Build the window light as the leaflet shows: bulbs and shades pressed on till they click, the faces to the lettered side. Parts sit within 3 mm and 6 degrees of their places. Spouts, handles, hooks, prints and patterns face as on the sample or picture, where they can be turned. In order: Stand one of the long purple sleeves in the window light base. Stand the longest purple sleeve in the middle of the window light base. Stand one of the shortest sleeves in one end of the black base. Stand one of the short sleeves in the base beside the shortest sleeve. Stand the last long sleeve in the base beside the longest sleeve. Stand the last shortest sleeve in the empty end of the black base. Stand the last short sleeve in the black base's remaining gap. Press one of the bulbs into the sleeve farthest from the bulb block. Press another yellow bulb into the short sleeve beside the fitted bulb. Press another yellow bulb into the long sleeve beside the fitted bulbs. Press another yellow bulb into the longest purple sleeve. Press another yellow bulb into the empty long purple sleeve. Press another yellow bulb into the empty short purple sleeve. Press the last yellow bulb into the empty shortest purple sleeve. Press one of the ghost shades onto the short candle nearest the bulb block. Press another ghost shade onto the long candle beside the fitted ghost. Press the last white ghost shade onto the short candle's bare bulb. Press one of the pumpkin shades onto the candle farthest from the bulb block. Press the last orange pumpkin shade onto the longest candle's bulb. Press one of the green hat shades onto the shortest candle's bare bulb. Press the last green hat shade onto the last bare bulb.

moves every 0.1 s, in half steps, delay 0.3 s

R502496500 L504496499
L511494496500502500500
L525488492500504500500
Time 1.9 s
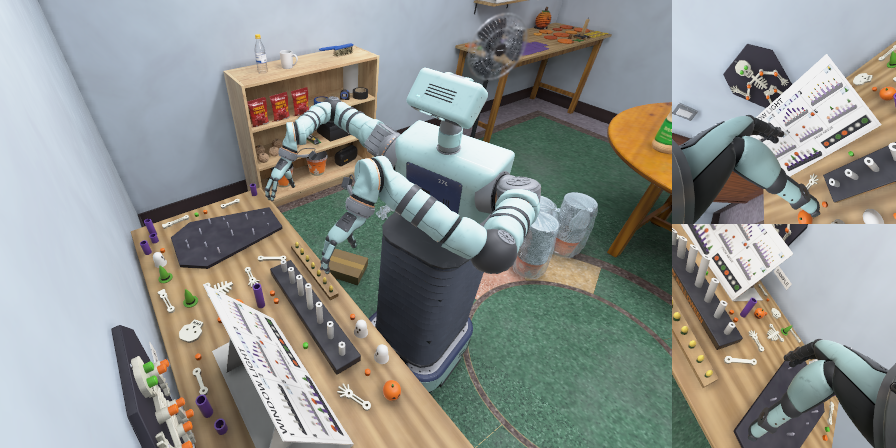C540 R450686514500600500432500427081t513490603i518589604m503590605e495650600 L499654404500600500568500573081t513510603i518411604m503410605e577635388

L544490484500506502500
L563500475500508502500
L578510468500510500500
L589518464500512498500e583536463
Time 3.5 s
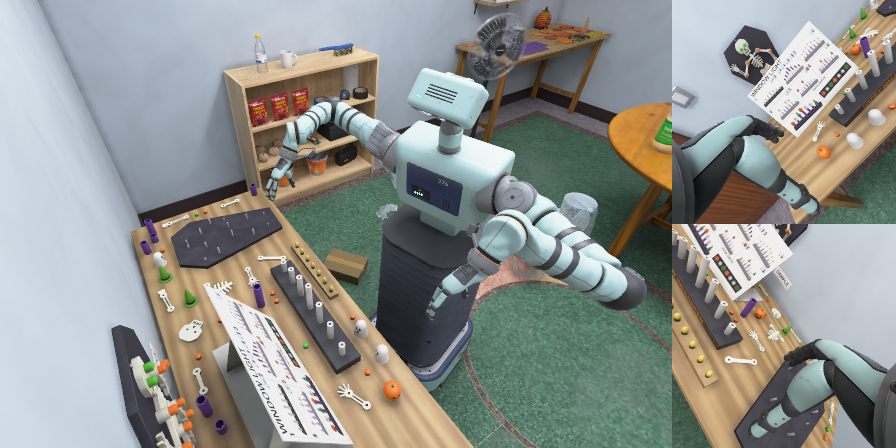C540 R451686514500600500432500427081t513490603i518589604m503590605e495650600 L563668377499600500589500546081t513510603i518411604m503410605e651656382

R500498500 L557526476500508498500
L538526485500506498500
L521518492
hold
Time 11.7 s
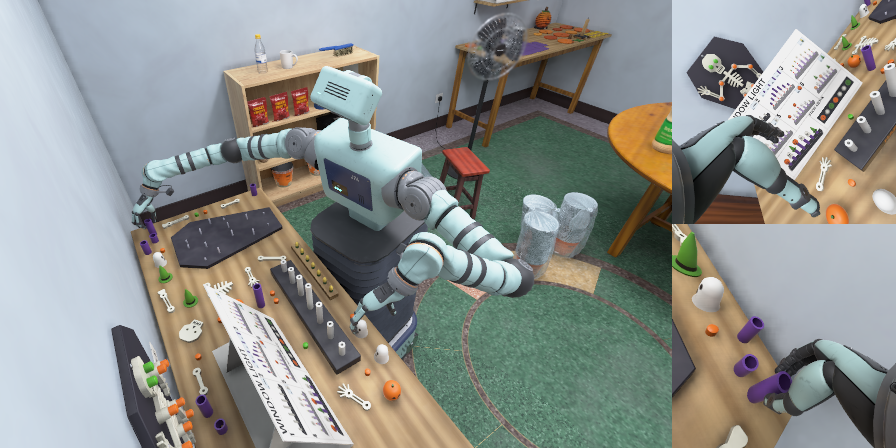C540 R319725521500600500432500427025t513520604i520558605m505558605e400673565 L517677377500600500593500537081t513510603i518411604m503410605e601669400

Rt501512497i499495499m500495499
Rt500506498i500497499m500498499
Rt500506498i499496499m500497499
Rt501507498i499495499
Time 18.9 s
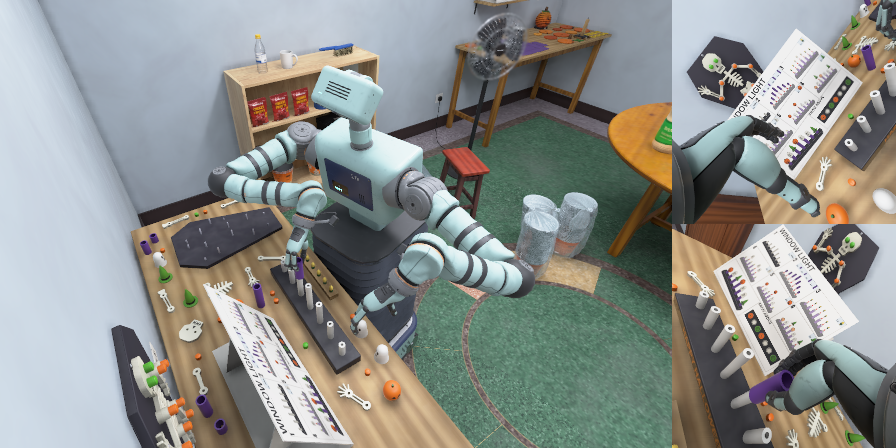C540 R469700441499600497446497416021t512522604i520555605m505556605e412658489 L518677377500600500593500537081t513510603i518411604m503410605e601669400

Rt500505499m500498500
Rt500504499i499498500
Rt500503500m500499500
R498486502e498502502
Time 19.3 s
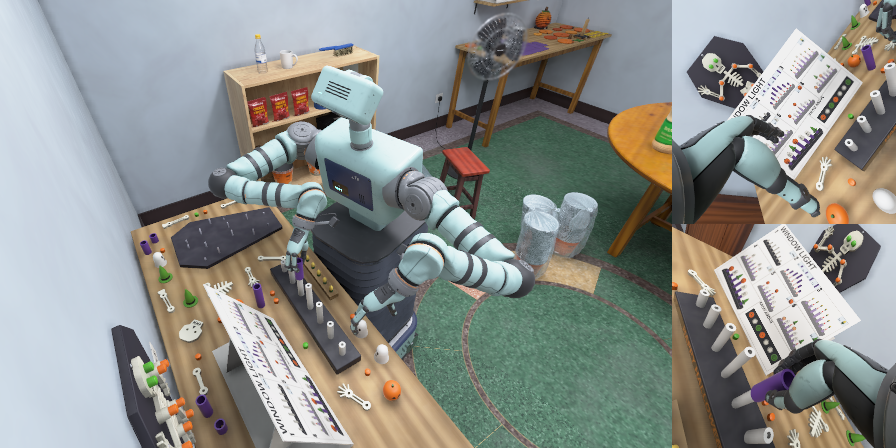C540 R469700441500600497446497416020t513523605i520555605m505556605e412658489 L518677377500600500593500537081t513510603i518411604m503410605e601669400

R496476501t500502499i500498499
R496474501
R498478500
R498484500i500499500
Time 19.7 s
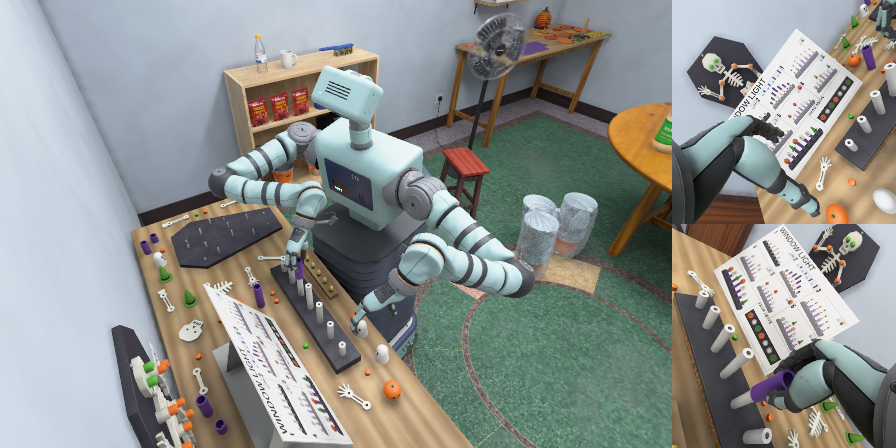C540 R468698441500600497446497416020t512522605i520555606m505556605e412657489 L518677377500600500593500537081t513510603i518411604m503410605e601669400

Rt501504500
Rt501507499i500497500m500497499
Rt501506499m500498499
Rt500504499i499497499
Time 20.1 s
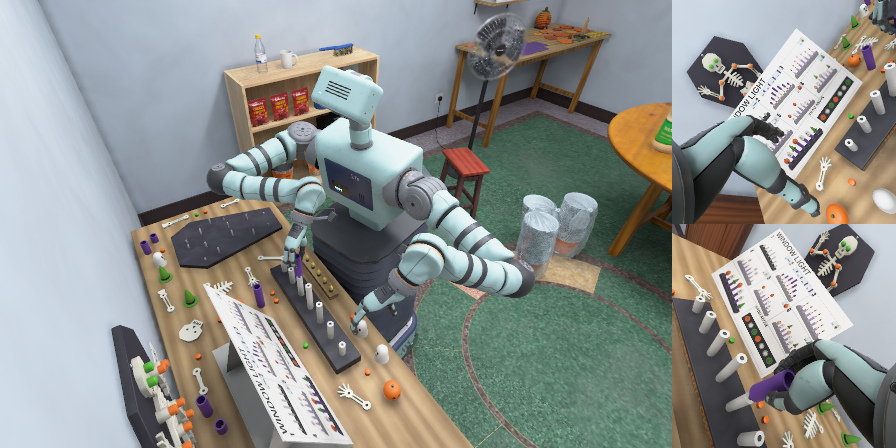C540 R468695440500600497446497416021t513522604i520555605m505556605e411655489 L518677377500600500593500537081t513510603i518411604m503410605e601669400

Rt500503499i499498499
hold
R500498502t500503500m500499500
Rt500502500i500499500
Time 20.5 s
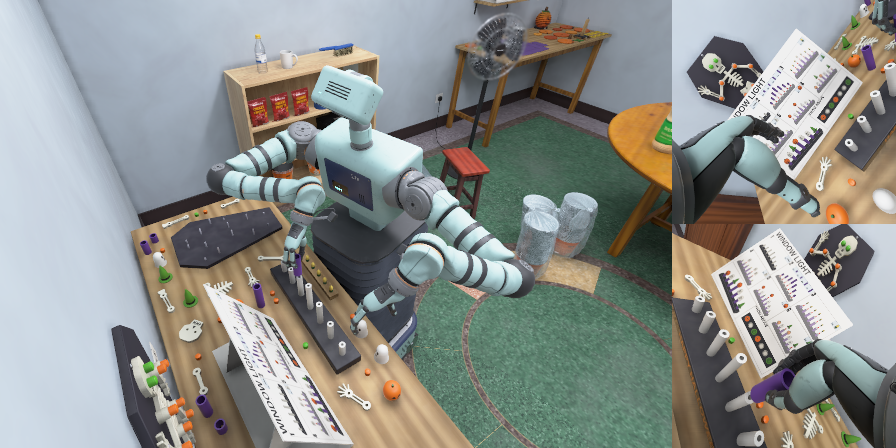C540 R468695440499600497446497416020t513523604i520555605m505556605e411655489 L518677377500600500593500537081t513510603i518411604m503410605e601669400

hold
hold
R503508506
R503518506500500502500
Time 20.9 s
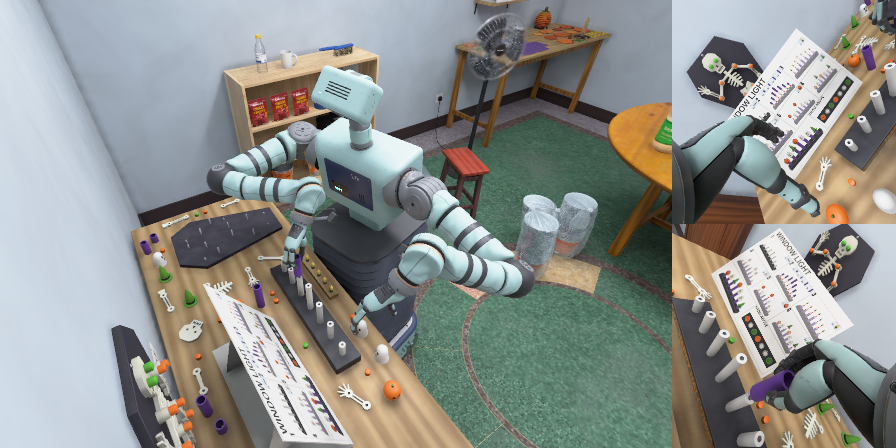C540 R468695440500600497446497416021t513522605i520555605m505556605e411655489 L518677377500600500593500537081t513510603i518411604m503410605e601669400

R505516505
R505510503
R503512504
R501518504
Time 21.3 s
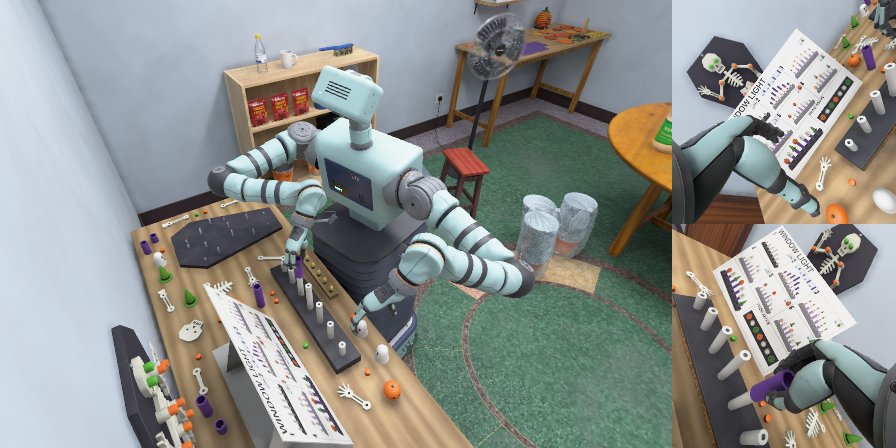C540 R469698441499600497446497416021t513522605i520555606m505556605e412657488 L518677377500600500593500537081t513510603i518411604m503410605e601669400

R501512504
Re500514502
hold
hold
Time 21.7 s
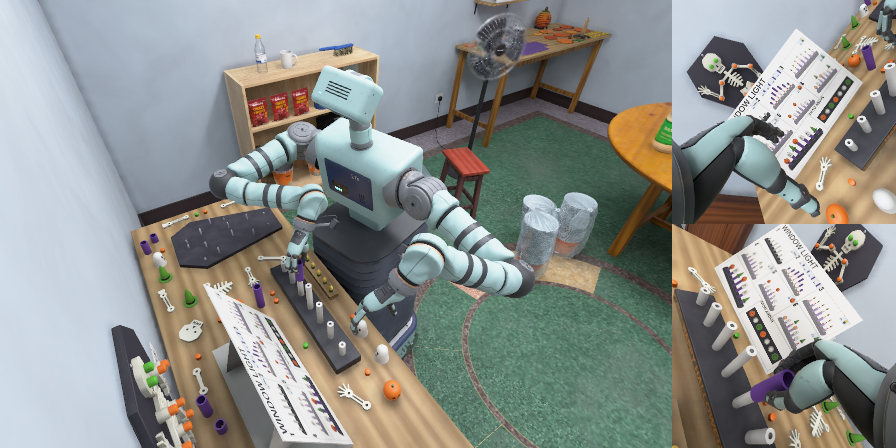C540 R469702441499600497446497416021t513522605i520555606m505556605e412660488 L518677377500600500593500537081t513510603i518411604m503410605e601669400

R500510502
R498524502
R499536504
R501544504
